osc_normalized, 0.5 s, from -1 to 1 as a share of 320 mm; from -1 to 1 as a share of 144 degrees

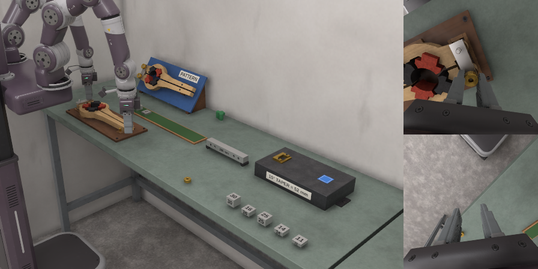R 208 -433 193, -1 1 -100, 61 79 0, 38. L 414 216 72, -1 0 -100, 55 83 0, 26. Base. Camera -687 -1811 961, 60 66 -44, 74 -67 0

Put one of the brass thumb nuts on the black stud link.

[0.000, 0.000, 0.000, 0.000, 0.000, 0.000, 0.19, -0.003, -0.003, -0.001, -0.004, -0.001, -0.439, 0.67, 0.000, 0.000, 0.000]
